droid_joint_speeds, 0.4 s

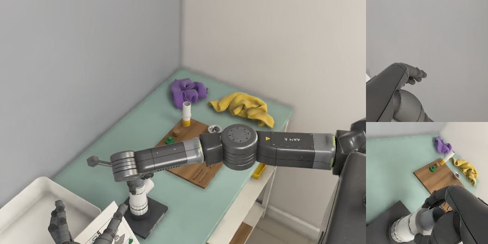R joints 85 -13 -93 26 56 -101 114, 612 -54 165, -1 0 -100, 23 -97 0, 43, tips 15 17 124, 23 75 125, 7 75 125, -10 43 56, -22 42 51. L joints 30 38 16 120 69 -54 88, 484 280 520, 42 -89 17, -90 -43 -1, 96, tips 15 12 123, 21 -106 124, 4 -106 125, -13 -107 122, -28 -104 102. Torso joints 360. Base. Camera 139 614 1142, 32 -68 -66, -90 -44 2

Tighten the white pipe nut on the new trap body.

[0.00, 0.00, 0.00, 0.00, 0.00, 0.00, 0.00, 0.72, 0.000, 0.000, 0.000, 0.000, 0.000, 0.000, 0.000, 0.000, 0.000, 0.000, 0.000, 0.000, 0.000, 0.000, 0.000, 0.00, 0.00, 0.00, 0.00, 0.00, 0.00, 0.00, 0.00, 0.000, 0.000, 0.000, 0.000, 0.000, 0.000, 0.000, 0.000, 0.000, 0.000, 0.000, 0.000, 0.000, 0.000, 0.000, 0.000, 0.000, 0.000, 0.000]
